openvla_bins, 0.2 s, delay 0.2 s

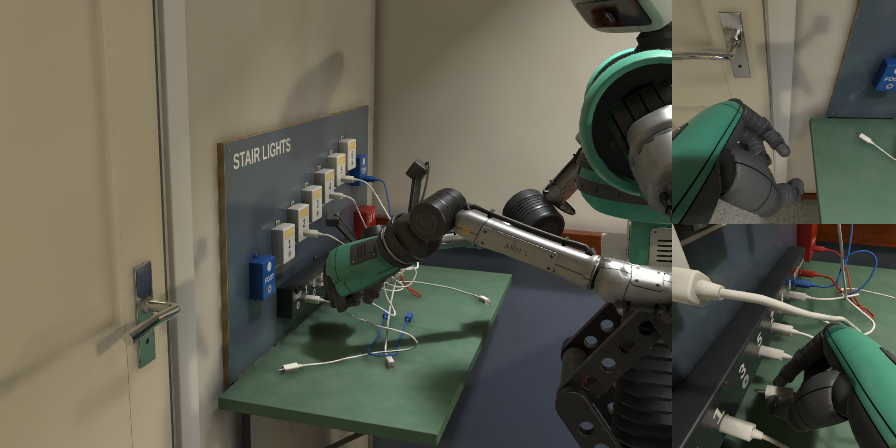R -7 143 1637, -56 71 42, 34 -27 90, 2, tips 15 34 125, 16 57 127, 6 44 65, -10 42 58, -21 41 52. L 24 103 1132, 1 65 76, 100 1 -2, 14, tips 15 -26 124, 15 -67 126, 7 -43 74, -10 -40 66, -21 -39 60. Base. Camera 1389, 1 -97 -23

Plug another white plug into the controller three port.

125 126 129 130 137 131 0 128 128 128 128 128 128 128 128 128 128 128 128 128 128 128 128 128 128 128 128 128 37 128 128 128 128 128 128 128 128 128 128 128 128 128 128 128 128 128 128
